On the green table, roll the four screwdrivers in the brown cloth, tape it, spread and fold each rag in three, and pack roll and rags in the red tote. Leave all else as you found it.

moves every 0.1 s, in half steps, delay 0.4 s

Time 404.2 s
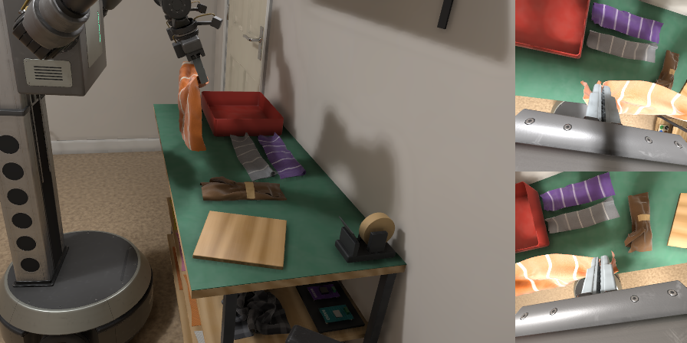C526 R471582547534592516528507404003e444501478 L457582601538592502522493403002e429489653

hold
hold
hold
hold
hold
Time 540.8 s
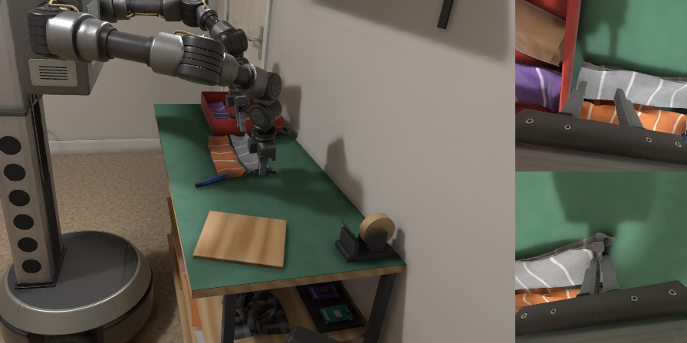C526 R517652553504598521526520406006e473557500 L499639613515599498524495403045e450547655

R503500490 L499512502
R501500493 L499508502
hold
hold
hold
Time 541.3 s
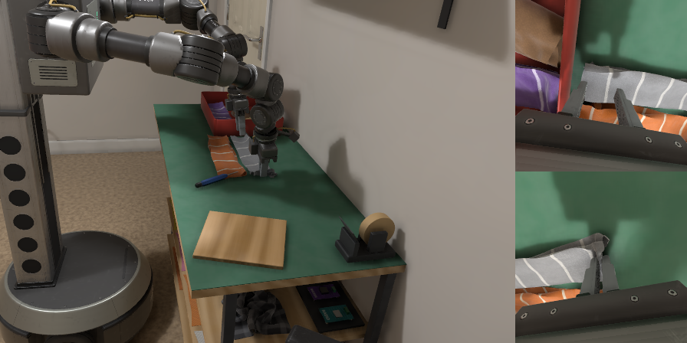C526 R518651551503598521526520405006e473557499 L498643613514599498524495403045e450550655

R501500496 L500512500
R502500491 L502522501
R502500488 L502526501e501510493
R503500490 L503520500
L500516500
L500514500
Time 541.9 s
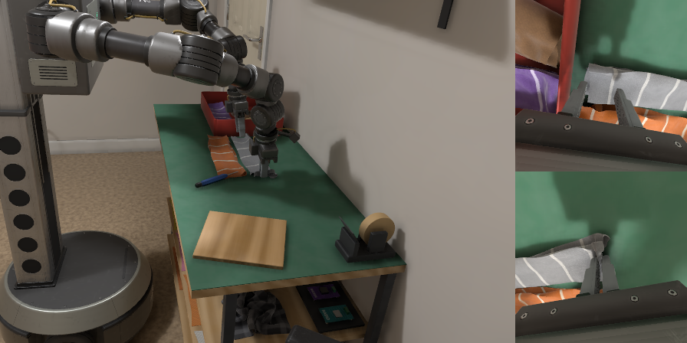C526 R518651549503598521526519405006e473557499 L498645614515599498524495403045e450551655

L500512500
L500508500
L500506500
L500506500
hold
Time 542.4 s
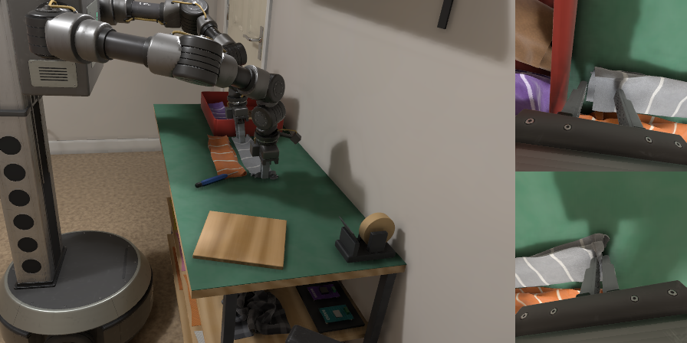C526 R519651547503598521526520405006e472557497 L498651614514599498524495403045e450554654

L500502500501500498496
L500502497
L501502496500500500500
L501502496497500500496
L500502494
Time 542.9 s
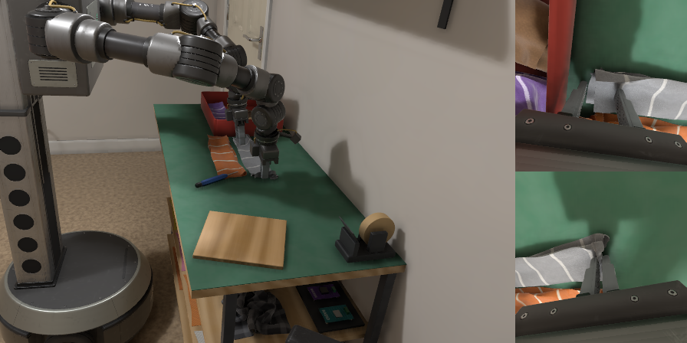C526 R519651547503598521526519405006e472557497 L499652614515599498524495403045e450555654

L500502494497502500496
L501502493497502500500
L501502493496500499496
L502502491494500498500
L502502491494500498496
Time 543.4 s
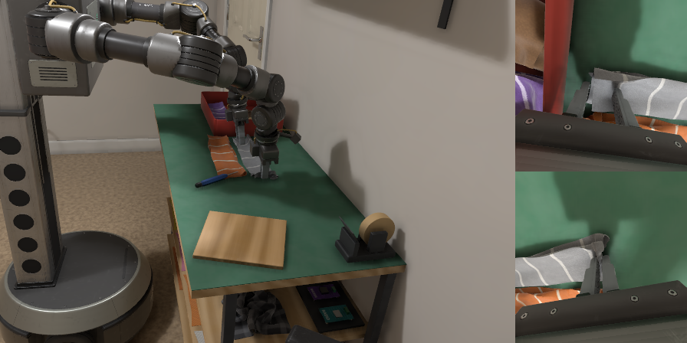C526 R519651547503598521526519405006e472557497 L499652613515599498524494403038e450555654

L502502491494502498500
L502502491493502499496
L502502491493500499500
L502502494493500499496
L502502494493502499500
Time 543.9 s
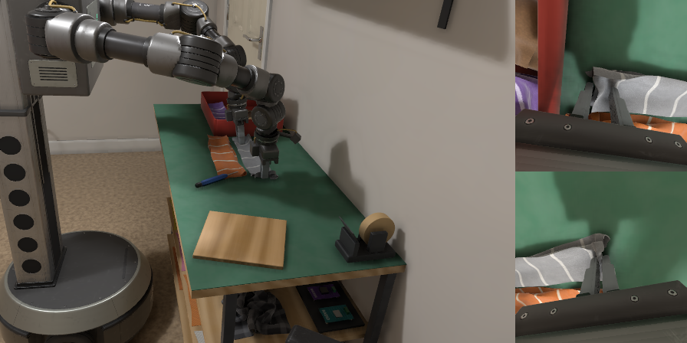C526 R519651547503598521526519405006e472557498 L499652612516599495523491403027e450556655

L502502494494502498496
L502502494494500498500
L502502494494500498496
L502504494494500498500
L501504496496500499497
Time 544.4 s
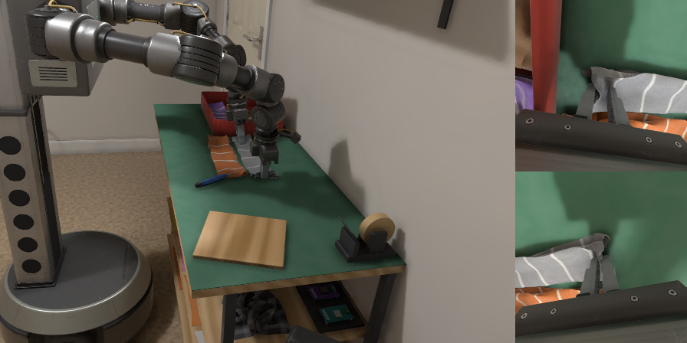C526 R519651547503598521526519405006e472557497 L499652610517598489522486404020e450556658

hold
L501504496500502500497
hold
L501504498500500500497
hold
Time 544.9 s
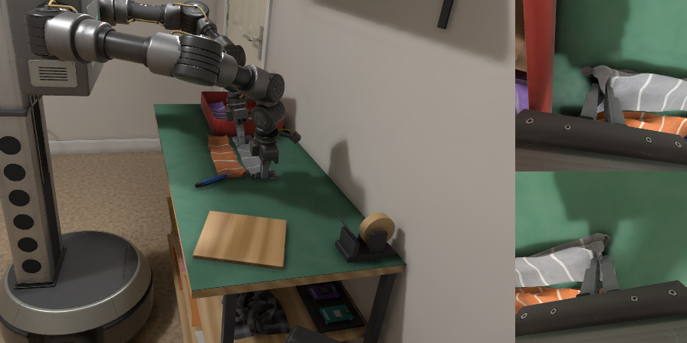C526 R518651547503598521526519405006e472557497 L500652609518597485522481404011e449557660

hold
hold
hold
hold
R500496500 L500502503
R498490499498500499500 L500496503
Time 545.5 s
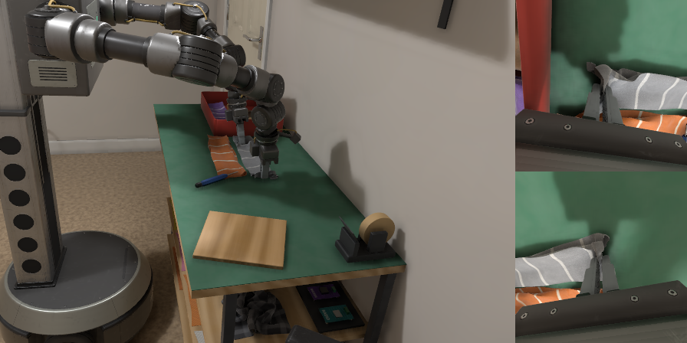C526 R518651547503598521526519405006e472557497 L500652608518597484521481404006e449557660

R498486499 L500490503504500501500
R497484500496502499500e499478504 L500486503
R499480502e503478505 L502480501504498501506
R499474502497500497500 L502474501
R500472500497500497500 L500468500503500500500
R503468500497500497500 L502464501504500501500
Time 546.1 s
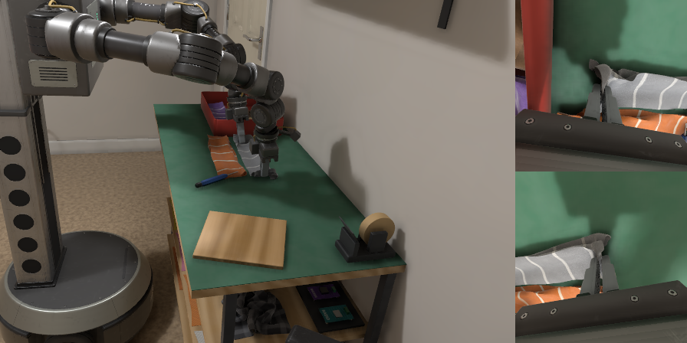C526 R518649547504598520526518405006e472556497 L500650608518597486521482404005e449556660

R502468501 L502464501
R500470500497500497500 L502466501503500503500
R500480500 L502478501
L500490500
hold
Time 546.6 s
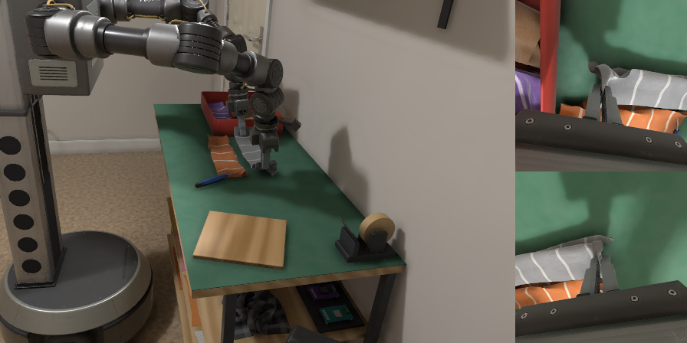C526 R518642547506598517526515405006e472550497 L500642609517598489522485404005e449551658

hold
R500500500
hold
hold
hold
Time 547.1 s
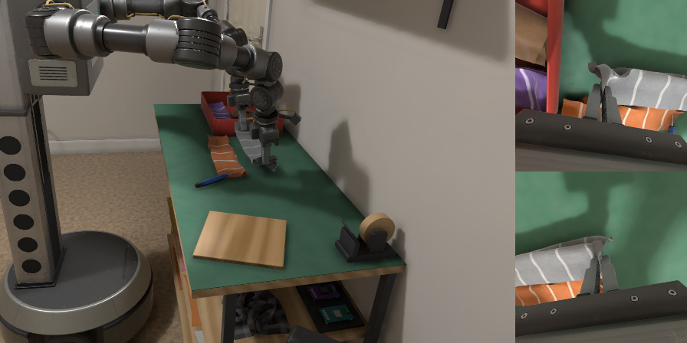C526 R518639547507598516526514404006e472548496 L500639609516598490522486403005e449547657

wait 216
R497476510498500499500 L497476510501500498500
R493450520500500497500 L494450519503498500500
R491438526498500496500 L492440528
R487444528498500496500 L490444531502500501500
R485456542498500496500 L489456543
R483470554 L488468555503500500500
R480480570500500497500 L483480570
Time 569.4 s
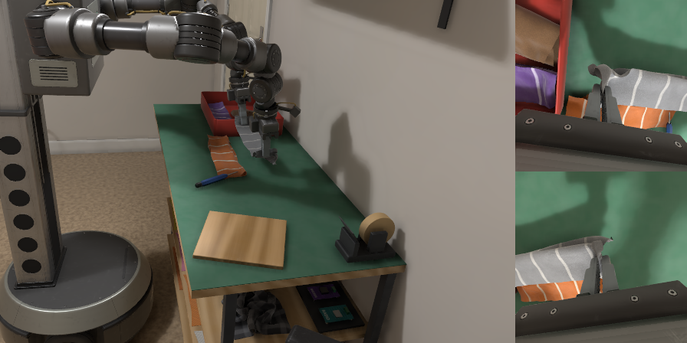C526 R518632550508598516526513404006e472545497 L500632611517598491523487403005e449544660

R478486578 L481486578501500498500
R475488579500500497500 L481490581501500498500e476484572
R475490579500500497500 L481490581501500498500e475482563
R477492577500500497500 L481490578503500500500
R478492578500500497500 L481492578504500498500
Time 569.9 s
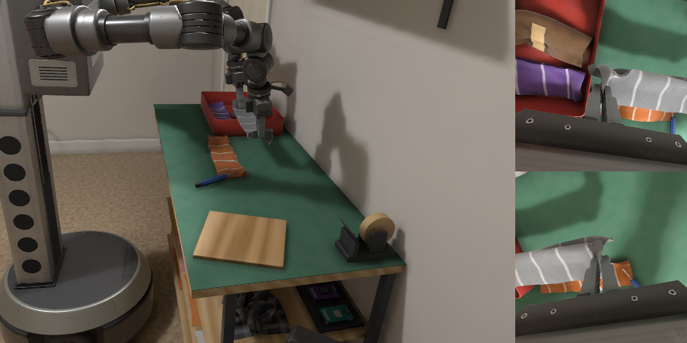C526 R513623564512598515526512404006e473539503 L496623625517598492523488403005e446535672

R480492580 L481494581
R478496578500500497500e499492572 L481496581501500498500
R477498580 L481498581501500498500
R478498578500500497500 L480498580503500497500
R480498580 L480498580503500497500
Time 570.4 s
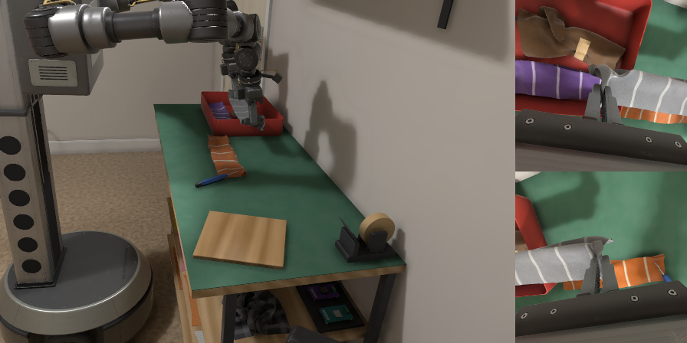C526 R507621585514598515527511404006e474538518 L491621647519598495522490403005e438532690

R480500580500502497500 L483500580
R478500581 L483500582501498498500e456498552
R478500581500500497500 L481500581503498497500e454494548
R479500577 L482500577503500497500
R479500571500500497500 L482502571503500497500
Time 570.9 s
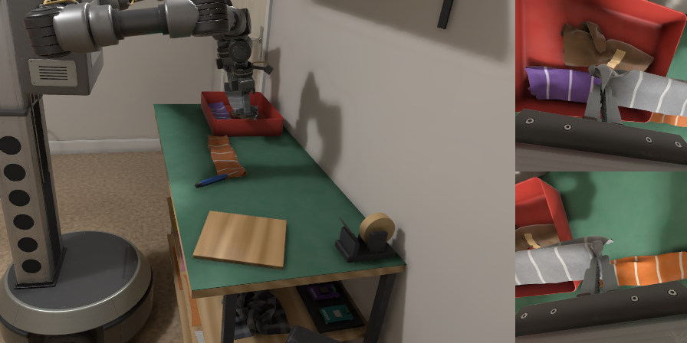C526 R501620606516598514527510404006e473537538 L486620668521598496522491403005e428531707

R481502563 L483502564
R482506553 L483506554
R484508544 L485508545
R485508537 L486508538
R489506522 L491504523
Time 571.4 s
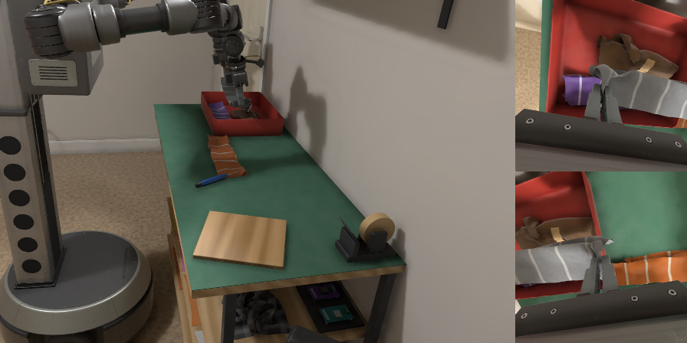C526 R496620627518597514526509404006e468538558 L481621689524597497523492403005e416532719

hold
hold
hold
hold
hold
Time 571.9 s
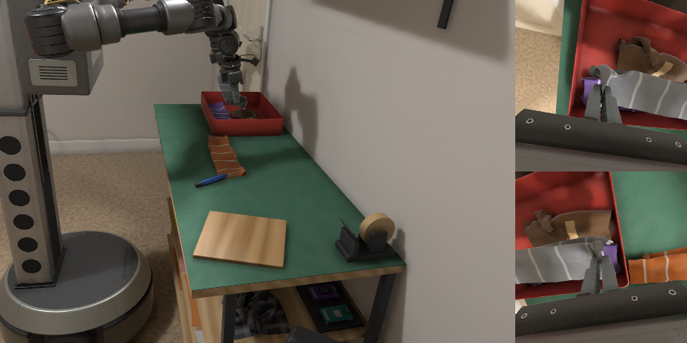C526 R492622636518597514526509404006e462541570 L478622698524597497523492403005e409534725

R486516498 L484518500496500507500
R474532496499500502500 L473534498496500515500
R470540495 L469542497494500519500
R471540497499500502500 L473542495496500517500
R477540496499500502500 L480540496497500513500
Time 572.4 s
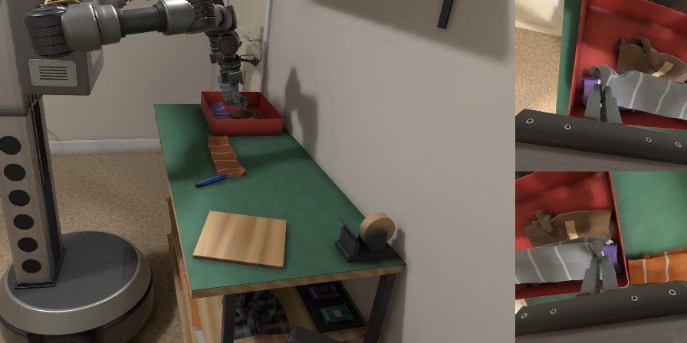C526 R492622636518597514526509404006e462541570 L478622698523597497523492403005e410534725

R484540497 L484540497499500507500
R488538498 L488538498499500504500e508516496
R491538498 L491538498499500504500
R496536499 L496534499
R498532499 L497532500
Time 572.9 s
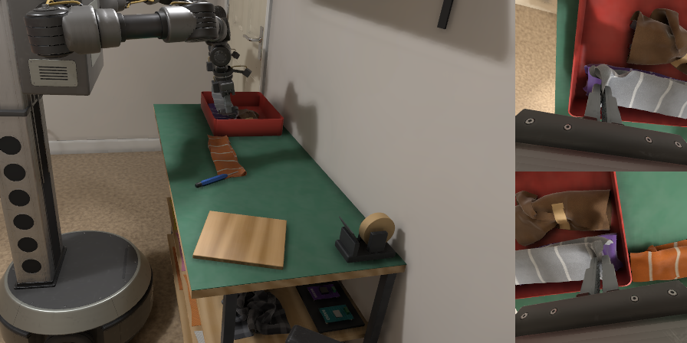C526 R485633635517598513526508404006e464547569 L471633698509599493524491403005e412539724

R498530499 L499528502
R498526499 L498526499
R500520500 L501520498
R500518500 L500518500
R500516500 L500516500
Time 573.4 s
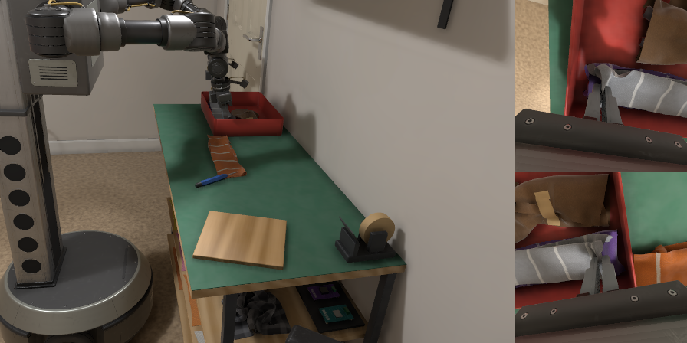C526 R483642635516598513526508404006e463553569 L469642697507599493524491403005e414543723

R500514500 L500514500
R500508500
hold
hold
hold
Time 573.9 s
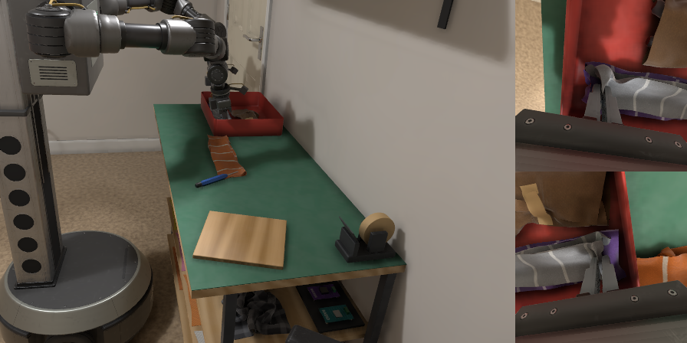C526 R483648635517598513526508404006e463557570 L469648697507599493524491403005e415547723

hold
R501502496500500500510 L497502503500500500510
R502502491500500500515 L496502507500500500516
R502502491 L497502510
R502500491 L498502509
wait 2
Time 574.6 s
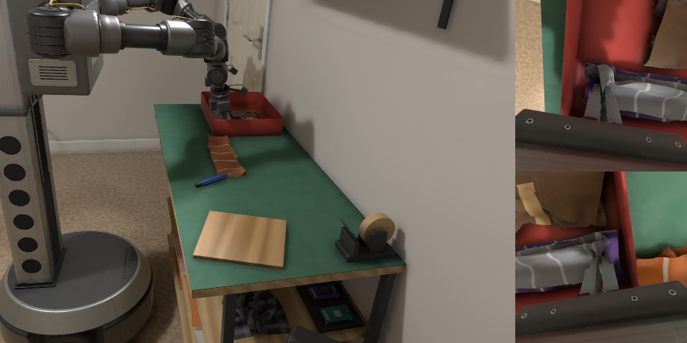C526 R483649634517598513526508404006e463558570 L469649698508599493524491403006e415548723

R500494500 L500494500
R500488500 L500488500
R500482500 L500480500
R500476497 L500476500
R500472497 L502472501
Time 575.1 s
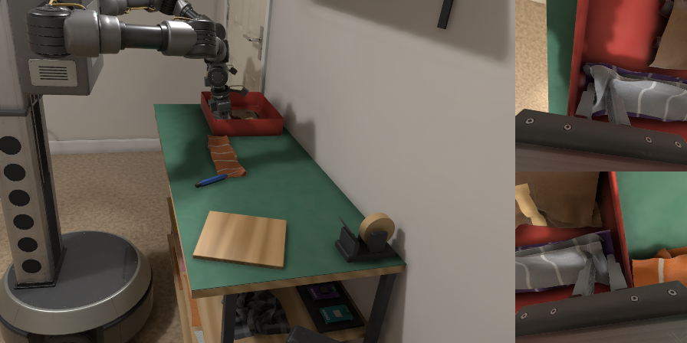C526 R484649633517598513526508404021e464558568 L469649699507599493524491403021e414548724

R500468497 L499468502
R501464498e504470495 L499462502
R501458498e502462494 L499458502
R498458499 L500458500
R498460499 L500462500
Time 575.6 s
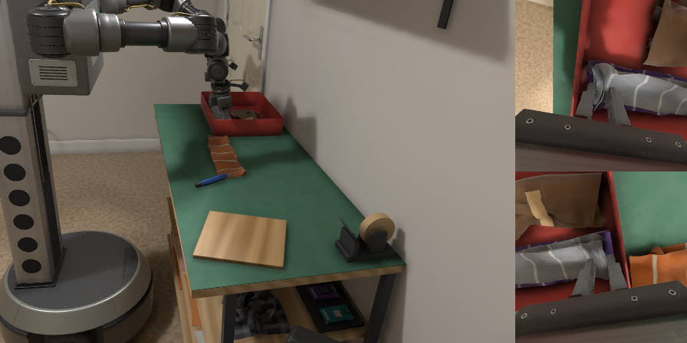C526 R484643633517598513526508404021e465555567 L469643700507599493524491403021e413545724

R500466500 L501466498e497474497
R500476500 L498474499
R500486500 L498486499
hold
hold
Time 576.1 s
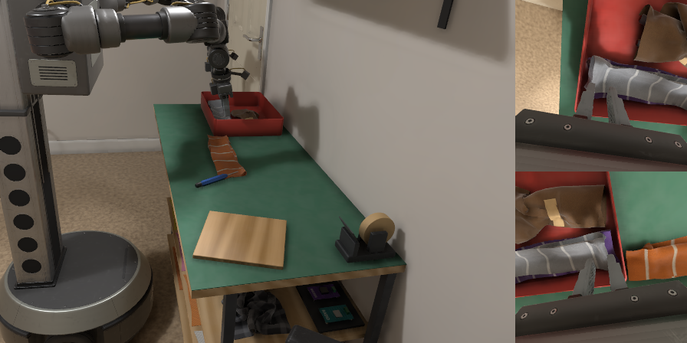C526 R484633633517598513526508404021e465547566 L469633700508599493524491403021e411539725

hold
R504494467499500502503 L508496496496486502505
R507488436499500502506 L515494494493472502510
R509486421499500502500 L519492493492468504500
R509486421499500502503 L519492493492468504505
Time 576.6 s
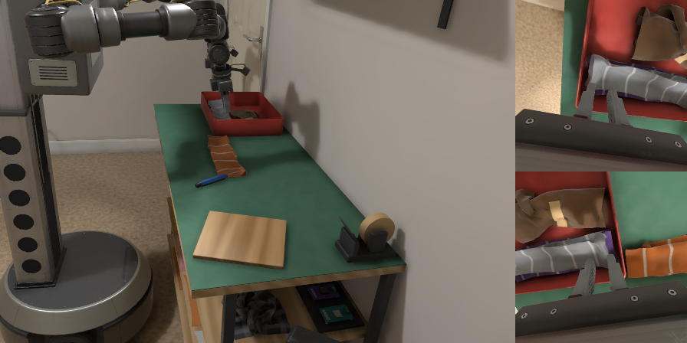C526 R484630633517598513526508404021e465544566 L469630700507599493524491403021e411536725

R509486424497500503500 L519492493490466502500
R509486424496500502503 L518494494490466502505
R508486426e510468435 L518494494490468502500
R508486423497502503503e506462437 L518492494490468502505
R506488421e505470436 L518492494490466502500
